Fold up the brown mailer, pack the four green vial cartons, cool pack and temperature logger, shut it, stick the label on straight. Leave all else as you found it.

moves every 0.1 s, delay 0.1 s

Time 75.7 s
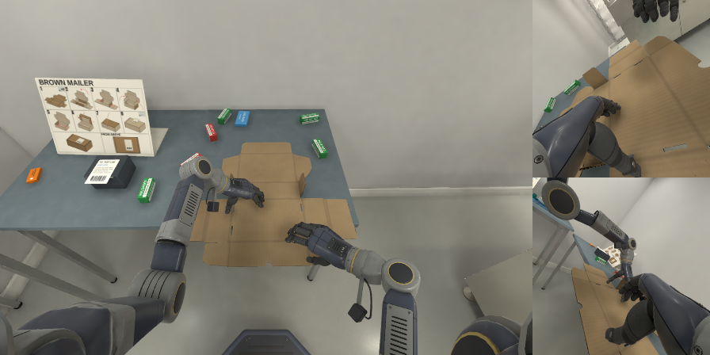C550 R523649308453582532431443545067t515505625i521588626m504587626r488588622l473590609e540623210 L481664355500600500404500473096t515513623i521394624m504394625r487393622l472396602e447623276 E500550

R487547495
R487542506 L500503500
R489526516 L500511499
R491510522 L500515499
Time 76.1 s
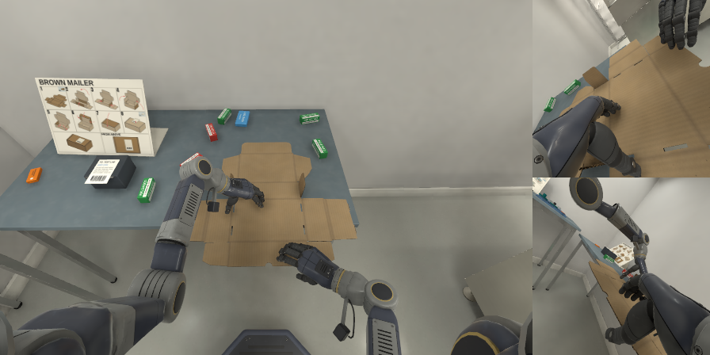C550 R517668307451581532432442545067t515505625i521588626m504587626r488588622l473590609e542624212 L481666355500600500404500473096t515513623i521394624m504394625r487393622l472396602e447623276 E500550

R492499525 L500511498
R494490521500501500500i500501500r500498500l500498500
R499479510500504500500t500507500i500498500m500498500r500495500l500495500 L500510498t501499501m499499502
R501470501499507499500t499519500i500493500m500495500e491494488
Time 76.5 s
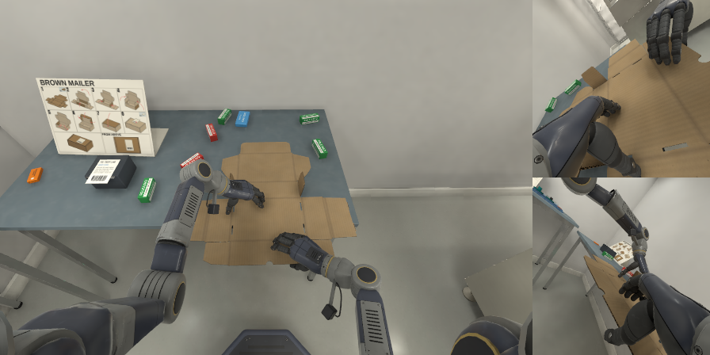C549 R514667317452582532432442546071t517501624i521588626m504587626r488587622l473588609e545627217 L481667356502600502404503472096t514513622i521394624m503393624r487393622l472396602e447623276 E500550

R500467502498509497500t500531497i500486499m500492499
R501469507496510495500t500527497 Lt501498501m501500502
R499476511494509494500t500523496i500492499m500496499 Lt502498501
R499483514493507493500t498491501i500504501m500500501r500497500l500497500
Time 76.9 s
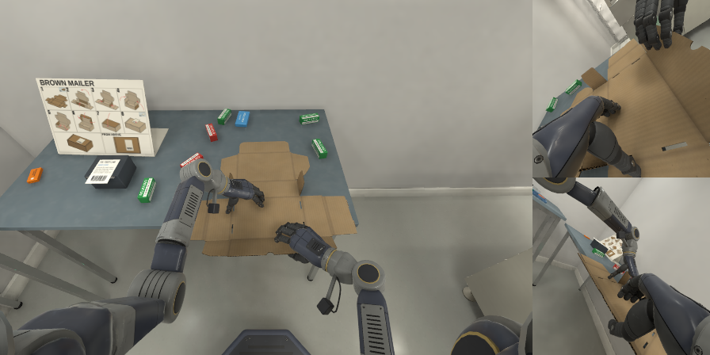C549 R515656318460585535436447555041t516522624i521575625m504580625r488583622l473585609e543625214 L481666357502600502404502472096t514513622i521394624m503393625r487393622l472396602e447623277 E500550

R499485515494506493500t498485501i500506501 Lt502497501m501500501
R500487516494507493500i500503500m500498500r500495500l500496500 Lt502497501
R501491517493507493500t497497500m500497500 Lt502498501m502501501
R501495519493506494500t497503500m500498500 Lm502502501
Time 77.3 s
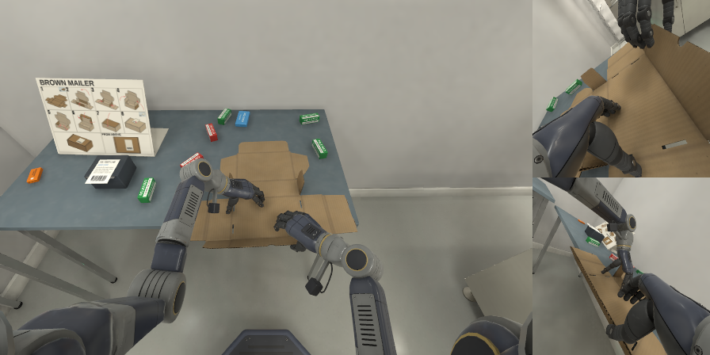C550 R515650324472591529437460566055t517509625i521579626m504579625r488580622l473581609e546627218 L482666356502600502404502472096t515512623i521394624m503392625r487393622l472396602e447623276 E500550

R501496519493506494500t497506500
R500499521492507493500t496509499 Lt500499500m503503501
R500505527491509493500t496510499 Lm504504501
R501510530492510495500t496511499
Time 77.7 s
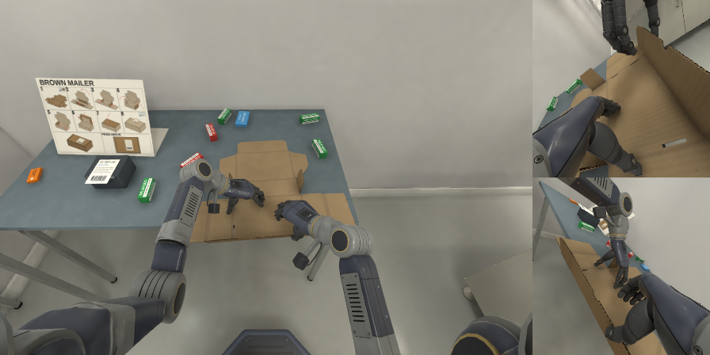C550 R515650333485597519442476578053t516509625i521577625m504577625r488578622l473580609e555632236 L481667357502600502404502472096t516511623i521394624m502391625r487393622l472396602e447623276 E500550

R502514526497510498500t497510499 Lm504505502
R502515518502509500500t497509499 Lt499499500m504505502
R502514511503507501500t497507500 Lt499499500m504506502
R501511506502504501500
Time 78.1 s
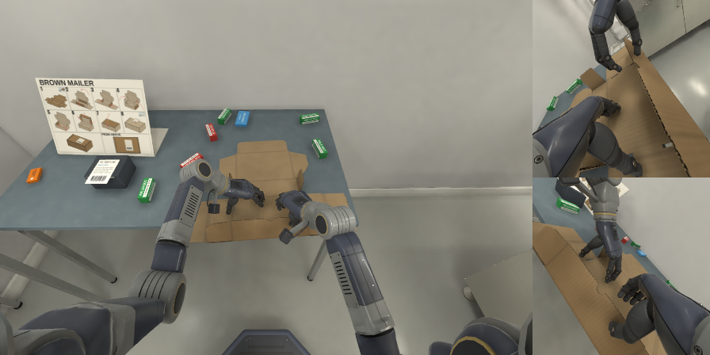C550 R516654343491598517452480586045t515518624i521577625m504577625r488578622l473580609e558632242 L482667356502600502404503471096t516512623i521394624m503392625r487393622l472396602e447623276 E500550

R501508502501502501500t498502500 Lt499499500
Rt499500500 Lt499498500m504507502
Lm504507502
R500500495499497499500t500498501 Lt499497501m504508502
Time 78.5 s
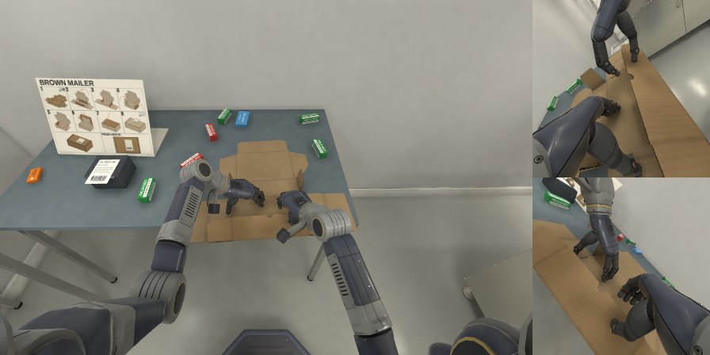C550 R516656345490598520456478587042t514521624i521577625m504577625r488578622l473580609e557632242 L482667356502600502404503471096t516512622i521394624m503391625r487393622l472396602e447623276 E500550

R498490485496490498500t500497501 Lt499496501
R497485474495488498500t500497501 Lt499495501m504509502
R498490466497492499500t500498500 Lt498495501
R505499462 Lm504509502
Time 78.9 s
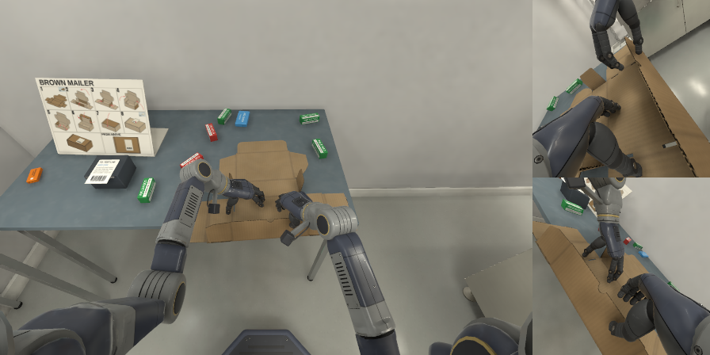C550 R516652339491599515447483583046t514517625i521577625m504577625r488578622l473580609e557632241 L481667356502600502404503471096t516512622i521394624m504392625r487393622l472396602e447623276 E500550

R520507464t501500500
R526510472t501500500 Lm503510502
R516506486 Lt498496500
Lm503511502
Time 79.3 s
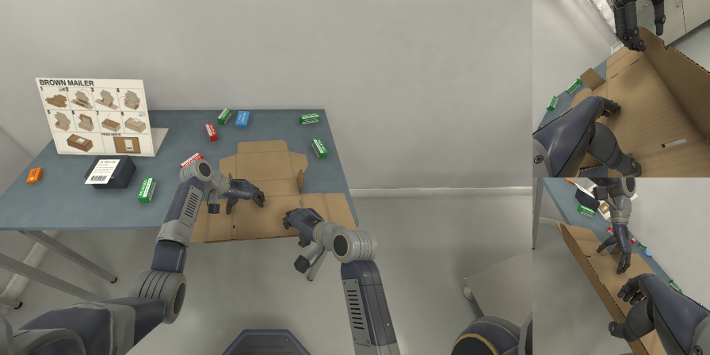C550 R523654325491599514445483582046t514516625i521577625m504577625r488578622l473580609e549629224 L482667356502600502404502471096t515511623i521394624m505392625r487393622l472396602e447623276 E500550

R500501500
Lt498495501
Lm502511502
Lm502512503
